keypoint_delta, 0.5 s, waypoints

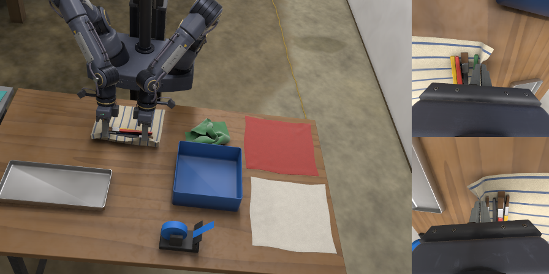R -223 1201 1107, -1 96 -28, 3 28 96, 2. L -80 1202 1103, -1 96 -29, -3 -29 -96, 2. Base. Camera 1248, 9 73 68, 99 -12 0

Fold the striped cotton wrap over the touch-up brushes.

R501505544499481464499485453 L501504543499483465499486454 B500500500
